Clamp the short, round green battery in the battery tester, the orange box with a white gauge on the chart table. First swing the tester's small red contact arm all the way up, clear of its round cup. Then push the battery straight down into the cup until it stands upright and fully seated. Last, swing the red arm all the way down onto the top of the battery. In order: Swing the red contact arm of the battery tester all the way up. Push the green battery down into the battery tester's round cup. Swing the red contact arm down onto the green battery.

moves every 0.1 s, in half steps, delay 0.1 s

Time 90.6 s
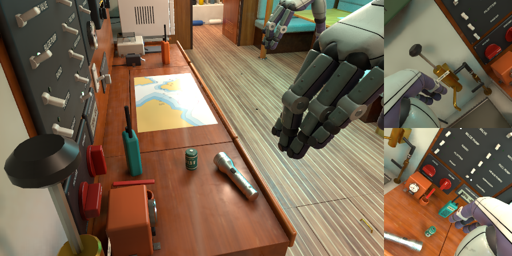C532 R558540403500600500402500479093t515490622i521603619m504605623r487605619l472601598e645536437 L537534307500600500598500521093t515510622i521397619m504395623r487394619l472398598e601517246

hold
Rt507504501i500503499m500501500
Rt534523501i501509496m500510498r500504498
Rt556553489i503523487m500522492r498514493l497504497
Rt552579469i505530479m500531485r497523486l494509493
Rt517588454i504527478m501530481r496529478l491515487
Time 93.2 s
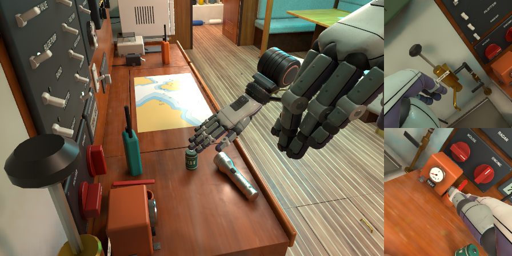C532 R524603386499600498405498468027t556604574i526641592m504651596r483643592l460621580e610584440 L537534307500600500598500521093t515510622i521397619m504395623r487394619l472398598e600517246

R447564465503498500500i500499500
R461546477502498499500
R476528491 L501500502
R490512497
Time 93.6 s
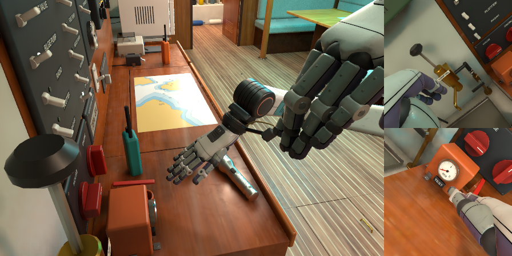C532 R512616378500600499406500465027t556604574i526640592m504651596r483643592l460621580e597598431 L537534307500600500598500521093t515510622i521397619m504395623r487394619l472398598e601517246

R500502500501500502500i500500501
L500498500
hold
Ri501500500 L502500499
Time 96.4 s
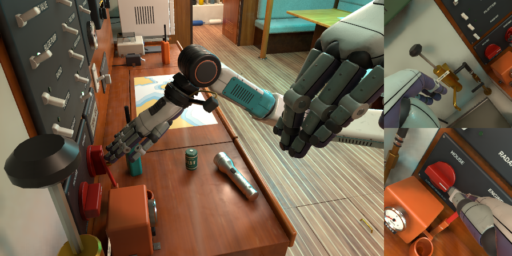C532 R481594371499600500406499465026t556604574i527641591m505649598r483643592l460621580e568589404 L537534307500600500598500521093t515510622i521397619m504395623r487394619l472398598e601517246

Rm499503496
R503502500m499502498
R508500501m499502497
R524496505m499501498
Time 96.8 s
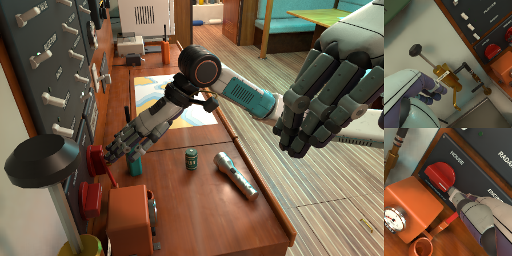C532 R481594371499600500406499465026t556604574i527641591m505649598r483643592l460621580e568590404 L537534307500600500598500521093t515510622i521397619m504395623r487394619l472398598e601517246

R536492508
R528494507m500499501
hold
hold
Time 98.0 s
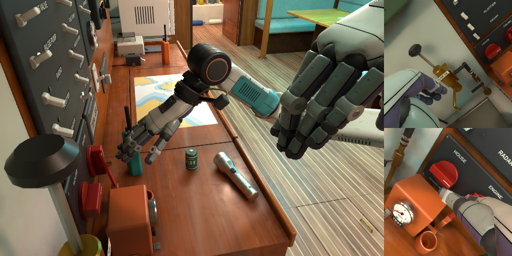C532 R487593372500600500406500465036t571587585i526632601m505643603r483634601l460618583e571591408 L537534308500600500598500520093t515510622i521397619m504395623r487394619l472398598e601517246

R498500497t444428523m501473511r508427463l519429479 L499500498
R499500498t451460506i499491504l518462470 L499500498
R500498500t476481497i500497501l511490481 L499498498
Rt490490497r500499497l502498494
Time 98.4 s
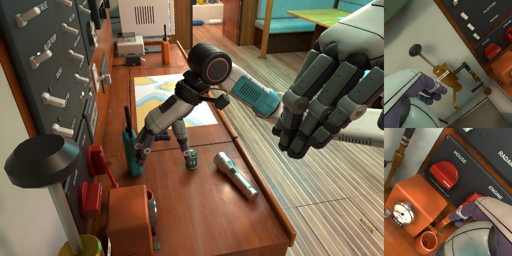C532 R487593372500600500406500465092t525499625i524605619m506607623r491534584l480535579e571591408 L537534307500600500598500520093t515510622i521397619m504395623r487394619l472398598e601517246

R506500511t497498498i500497501m500496500r500499497l502499497
R515502531497500502500t498504499i500494502m500493500
R528504554495500506500t499510499i500491503m500490500
R534506572496500508500t500510499i500492502m500489500
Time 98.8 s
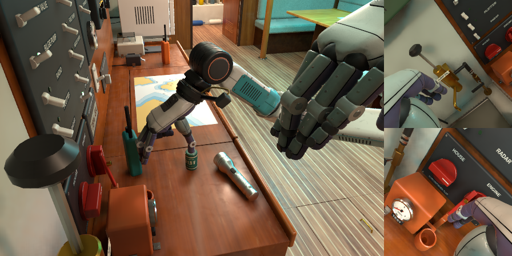C532 R488593375499600499406499465093t515493623i524601620m507602623r491532579l482532571e573591410 L537534307500600500598500521093t515510622i521397619m504395623r487394619l472398598e600517246

R538508581495500506500t500510500i500491502m500489500
R539510583493500508500t500504500i500492501m500495500
R537520580493500508500t500504500i500494501m500495500
R532534571495500506500e576496559
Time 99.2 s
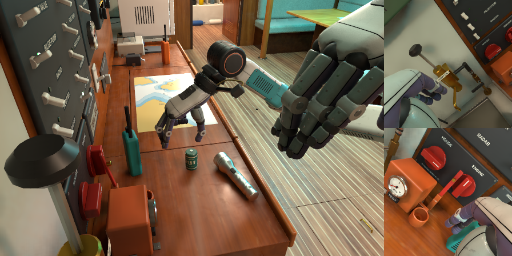C532 R495595392493600495406492466071t515505622i524590623m507590623r491531578l482532571e586594424 L537534307500600500598500521093t515510622i521397619m504395623r487394619l472398598e600517246

R524540552496500505500t500502500e562496544
R512536526t500499500i500498500e537500523
R504528509t500508500i500494500m500495499r500499497l501500498
Rt500501500i500501500m499500500r500500499l500501500
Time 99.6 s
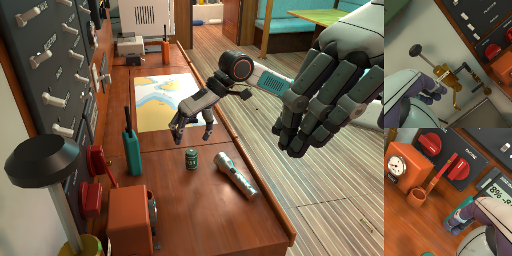C532 R500603403489599492407487466066t515507622i524587623m507587623r491531578l482532571e599594434 L537534308500600500598500520093t515510622i521397619m504395623r487394619l472398598e601517246

Ri500502500m500501500
R502498499
Rt500499500
R500508500t500503500i500497500m500496500
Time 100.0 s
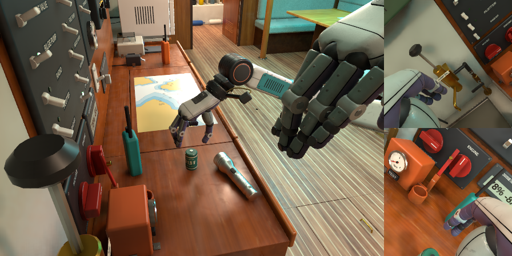C532 R501605404489599492407487466064t515508622i524587623m506587623r491531578l481533570e600594434 L537534307500600500598500521093t515510622i521397619m504395623r487394619l472398598e601517246

R500522500t500507500i500493500m500492500l501500500
R503532500t500510500i500490500m500489500
R502538499t500510500i500489500m500489500
R500536497i500489500m500489500
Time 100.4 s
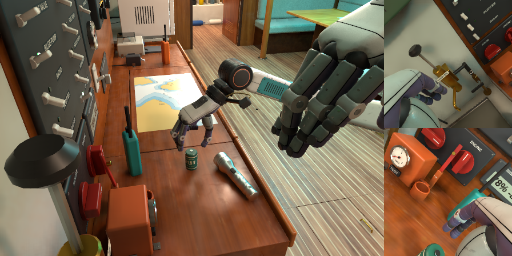C532 R501610404489599492407487466052t515514622i524581623m506580623r491531578l482532570e602595435 L537534308500600500598500520093t515510622i521397619m504395623r487394619l472398598e600517246

R500530497t500505500i500489500m500489500
R500518500t500504500i500494500m500495500
R501508502t500505500i500494500m500495500
Rt500507500i500496500m500501500
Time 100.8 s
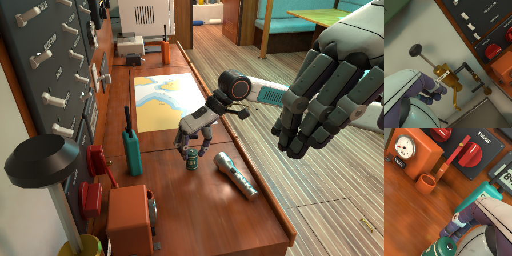C532 R500616403489599492407487466031t515522622i524568623m506568623r491531578l482532570e603597435 L537534307500600500598500521093t515510622i521397619m504395623r487394619l472398598e600517246

Rt500502499m500498499
Rt501510497i499493498m500495498r500499498l501499498
Rt502517495i498489498m499491497r500499496l501499496
Rt502520494i498489497m499491497l502499496
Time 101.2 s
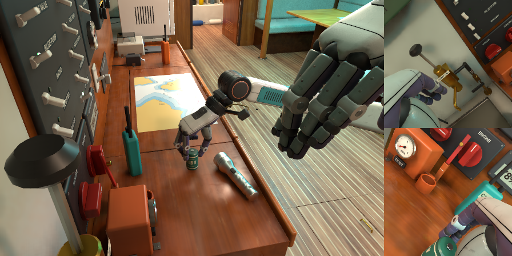C532 R500616403489599492407487466029t515523622i524566623m506566623r492531578l482532570e603596435 L537534307500600500598500521093t515510622i521397619m504395623r487394619l472398598e600517246

Rt502521494i499489498m500490497r500499496l502500496
Rr500499496l502500496
Rm500491497r500499496l501499496
Rt502522493r500499496l501499496
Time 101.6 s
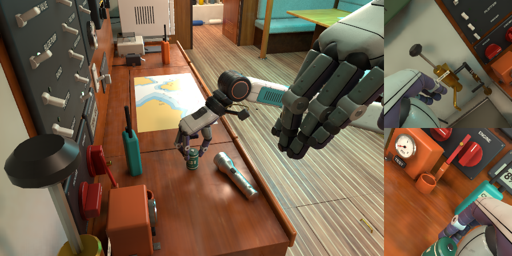C532 R500616403489599492407487466026t515523622i524565623m506565622r492530573l483531564e603596435 L537534307500600500598500521093t515510622i521397619m504395623r487394619l472398598e600517246

Rt502521493r500499496l500499496
hold
Rr500499496l500500498
Rr500500496l501501498
hold
R504494502
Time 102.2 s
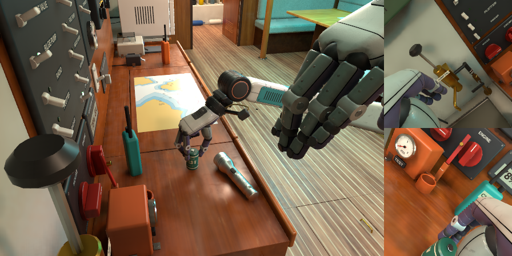C532 R500616403489599492407487466026t515523622i524564623m506564622r492528567l483531558e603596435 L537534307500600500598500521093t515510622i521397619m504395623r487394619l472398598e600517246

R504472502r500500497
R500446497t503522493
R495426479
R492422459502502499500
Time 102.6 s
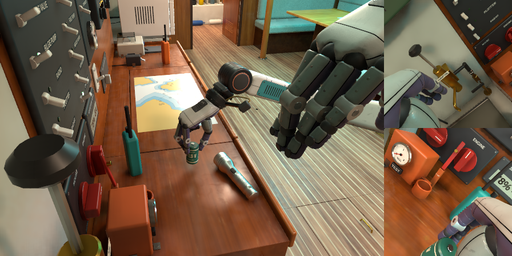C532 R500609403489599492407487466026t515523622i524563623m506564622r492529565l484531557e602595435 L537534307500600500598500521093t515510622i521397619m504395623r487394619l472398598e600517246

R483446433504504499500
R473476413504504499500
R465494409504504499500
R454500414
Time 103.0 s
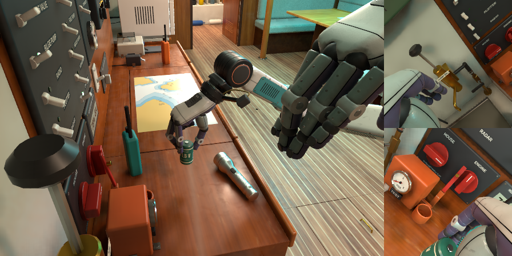C532 R496600387490599495406489468026t516523622i524564623m506564622r492528565l484531557e590596427 L537534307500600500598500520093t515510622i521397619m504395623r487394619l472398598e601517246

R440508425
R428512439501502502500
R423516453
R427518465500500500500
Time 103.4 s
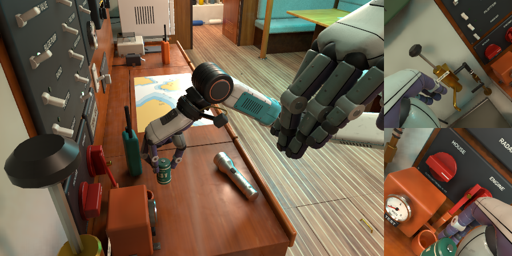C532 R481602372490599497405490469026t516523622i524564623m506564622r492528565l484531557e576597412 L537534307500600500598500520093t515510622i521397619m504395623r487394619l472398598e600517246

R449522478
R473524490
R492516499
R498504501
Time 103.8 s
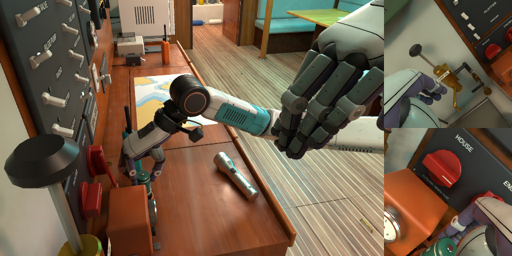C532 R472607368491600496405490469026t516523622i524564623m506564622r492528565l484531557e568596401 L537534307500600500598500521093t515510622i521397619m504395623r487394619l472398598e600517246

hold
R501498502501500502500
hold
hold
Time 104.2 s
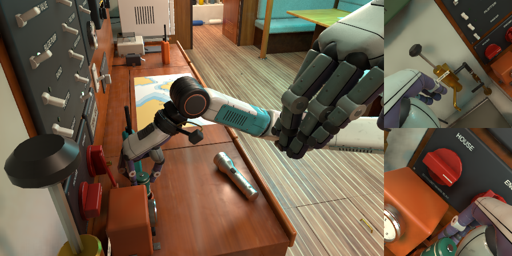C532 R471607368490599497406490469026t516523622i524564623m506564622r492528565l484531557e569597401 L537534307500600500598500521093t515510622i521397619m504395623r487394619l472398598e600517246

R500500500
R500504500
R500508500
R502508499
R503508500
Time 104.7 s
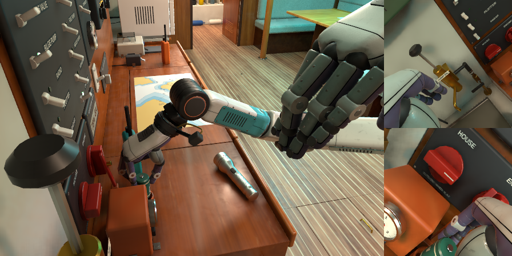C532 R471609368490599497406490469026t516523622i524564623m506564622r492528565l484531557e569598402 L537534307500600500598500521093t515510622i521397619m504395623r487394619l472398598e600517246

R501508502
R500508500
R502510499
R502510499
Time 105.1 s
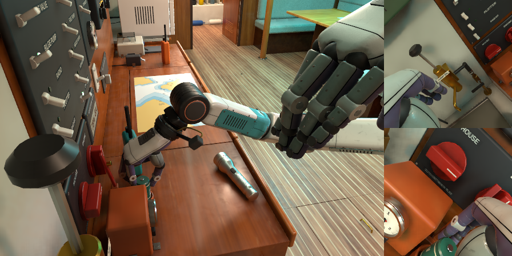C532 R471611368490599497406490469026t516523622i524564623m506564622r492528565l484531557e569599402 L537534307500600500598500521093t515510622i521397619m504395623r487394619l472398598e600517246

R501508502t501522493i498490497m500493497
R501508502
R502508499
R502510499
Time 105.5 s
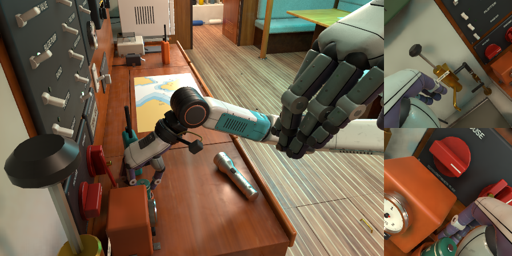C532 R471613368490599497406490469026t515523622i524564623m506564622r492528565l484531557e570600402 L537534307500600500598500521093t515510622i521397619m504395623r487394619l472398598e600517246

R502508499
hold
hold
R501502502t501517495i498491498m500493498
Rt500506498i499497499m500497499r500500499
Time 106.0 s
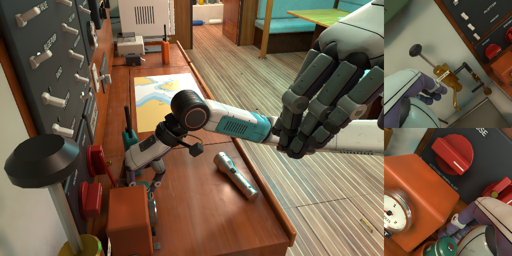C532 R471615368490599497406489469026t515524622i524565623m506565623r492528565l484531557e570601402 L537534307500600500598500521093t515510622i521397619m504395623r487394619l472398598e600517246

R501500502t500499500i500501500m500501500r500500499l499500500
Rr499500500l499500500
R501498502t500499500m500501500r499500500l501500500
R501492502t500499500i500501500r501500500l501500500
R500472500t500497500i500502500m500502500r501500500
R499448498498500501500t500494500i500508500m500507500r500500503l500500503
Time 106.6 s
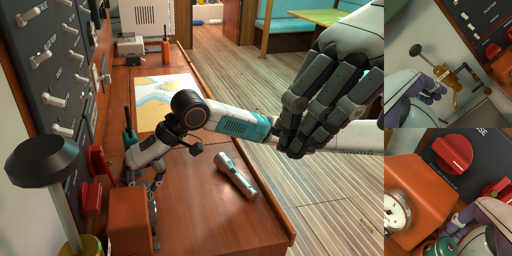C532 R472614368490599497406490469030t515522622i525566623m506567623r492528565l483531556e570601402 L537534307500600500598500521093t515510622i521397619m504395623r487394619l472398598e600517246

R498426497498500507500t500496500i499508500m500507500r499500505l499500505
R495414496497500512500t500499500r499502509l499500510
R489408496494500519500t500502500l499500506
R482410493492500523500m500501500r500502506l500500506
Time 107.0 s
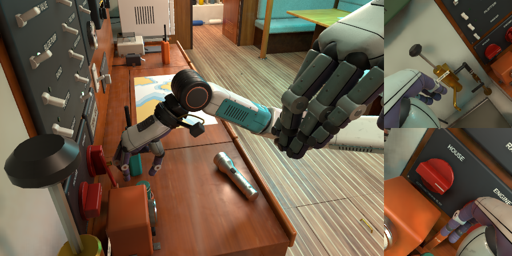C532 R470600368485599495406484469042t515517622i524574623m506574623r492529571l483531561e568595401 L537534307500600500598500521093t515510622i521397619m504395623r487394619l472398598e600517246

R467426489492500523500t500502500r500501504l500502506
R452446486493500520500
R452474486
R461496491
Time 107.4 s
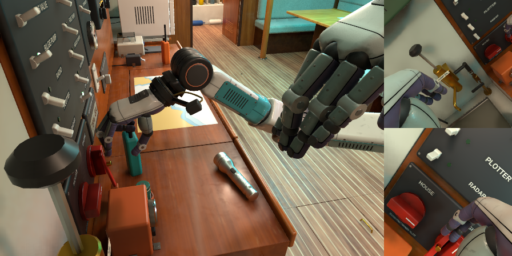C532 R463583365469595490410468470040t515520622i524575623m506575623r492531577l482532569e565590397 L537534307500600500598500521093t515510622i521397619m504395623r487394619l472398598e600517246

R479502495500502503500l500500501
hold
hold
hold
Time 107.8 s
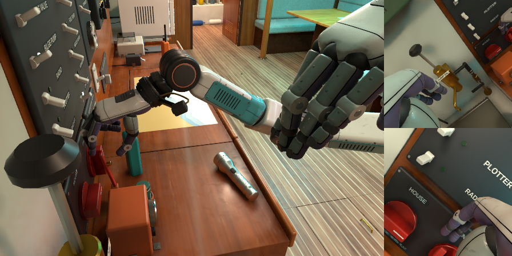C532 R457583364467594489411466471040t515520622i524575623m506575623r492531578l482532570e562587393 L537534307500600500598500521093t515510622i521397619m504395623r487394619l472398598e600517246

R497516500t500501500i500498500m500498500
R496532501t500504500i500496500m500496500
R500534500t500505500i500497500m500498500e506514511
R507522502t500500501i500499500
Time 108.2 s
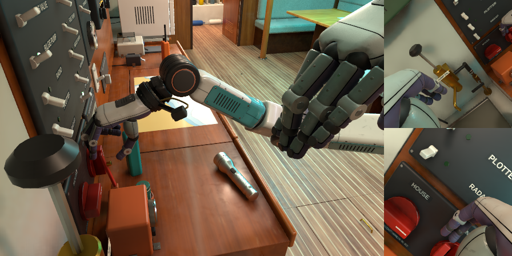C532 R457587364467594489411466471037t515521622i524573623m506573623r492531578l482532570e563589393 L537534307500600500598500521093t515510622i521397619m504395623r487394619l472398598e600517246

R520510503t500502500i500499500m500499500
R531500505t500506498i500496499m500496499r500500499l501500500
R539504509t500502500i500499500m500499500r499500500l500500501
R544512509t500504499i500498500m500498500r500500499l501500500
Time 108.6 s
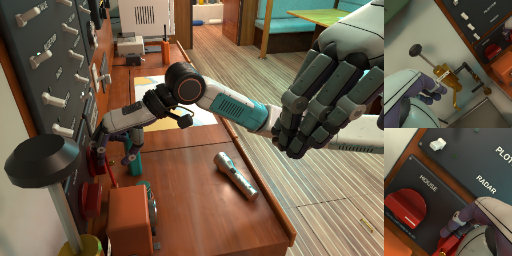C532 R460590365467594490411465471031t515525622i524571623m506571623r492531578l482532570e566593398 L537534307500600500598500520093t515510622i521397619m504395623r487394619l472398598e600517246

R543526511t501509498i500496500m500496499r500499496l501499497
R537536510t500498500i500501500m500501500r500501500l500500501
R529540506i500502500m500502500r500500501
R524540505t499493502l500501502
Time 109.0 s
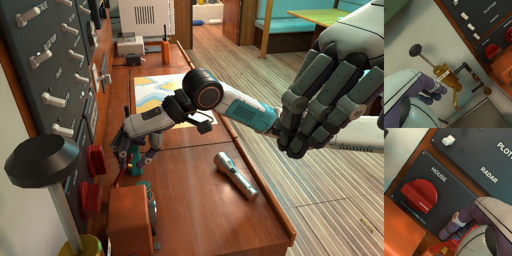C532 R469595367467594490411465471022t516531620i524568623m506568622r492531576l482531568e572599406 L537534307500600500598500520093t515510622i521397619m504395623r487394619l472398598e600517246

R521536505
R518530504
R515522504
R515514504
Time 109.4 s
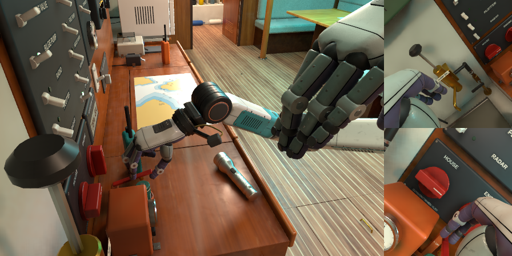C532 R474603368467594489411465471032t515524622i524571623m506571622r492531579l482532570e577604411 L537534307500600500598500521093t515510622i521397619m504395623r487394619l472398598e600517246

R512512503
R508514501
hold
R503504500
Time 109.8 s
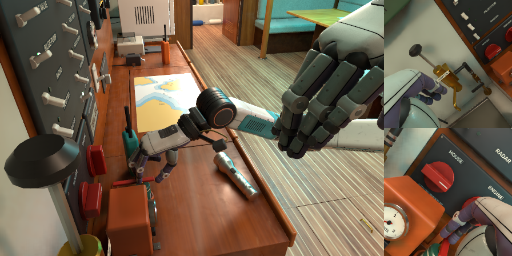C532 R476607368467594489411465471032t515524622i524571623m506571622r492531579l482532570e580606413 L537534307500600500598500521093t515510622i521397619m504395623r487394619l472398598e600517246

Rm500499501
hold
R503500500t500498500i500502500m500500501
R515488504502500493500t500495500i500506500m500504500
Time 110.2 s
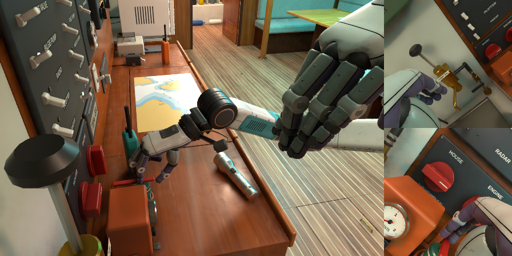C532 R477606368467594489411465471032t515524622i524571623m506572623r492531579l482532570e580606413 L537534307500600500598500521093t515510622i521397619m504395623r487394619l472398598e600517246

R533470508503500490500t500492500i500509500m500509499
R551448512504500489500t500489500i500510500m500511499
R562438514505500486500t500488500i500511500m500511500
R565434514505498484500t500488500i500510500m500510500
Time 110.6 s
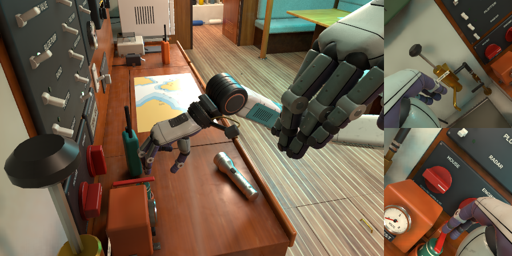C532 R485599370473596492409472471051t515515622i524581623m506582623r492531579l482532570e581603416 L537534307500600500598500521093t515510622i521397619m504395623r487394619l472398598e600517246

R566434516504498482500t500488500i500511499m500510500
R565436517504500485500t500489500i500511498m500511500
R562440514505500486500t500489500i500511498m500511500
R547452510503500488500t500489500i500510497m500512500
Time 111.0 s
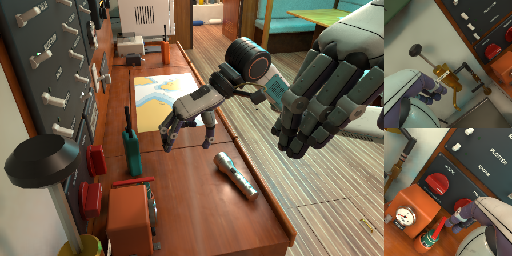C532 R500586374484599495406484470079t515501622i524594622m506595623r492531579l482532570e582594420 L537534307500600500598500521093t515510622i521397619m504395623r487394619l472398598e600517246

R532466506503500490500t500491500i500508498m500509500
R516482505
hold
hold
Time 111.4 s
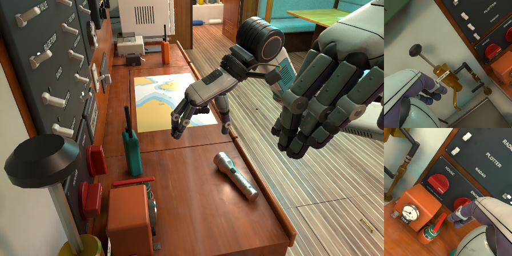C532 R506579375490599497405489469093t515490622i524603619m506605623r492531579l482532570e582590421 L537534307500600500598500521093t515510622i521397619m504395623r487394619l472398598e600517246

hold
R502500499
hold
hold
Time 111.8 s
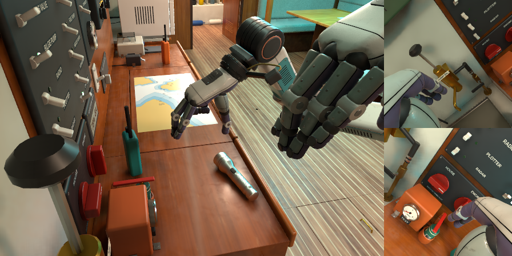C532 R506580375490599497405489469093t515490622i524604619m506605623r492531579l482532570e582590421 L537534307500600500598500521093t515510622i521397619m504395623r487394619l472398598e600517246

hold
hold
hold
hold
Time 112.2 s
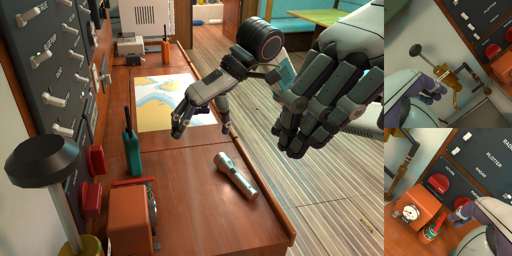C532 R506580375490599497405489469093t515490622i524604619m506605623r492531579l482532570e582590421 L537534307500600500598500521093t515510622i521397619m504395623r487394619l472398598e600517246

done
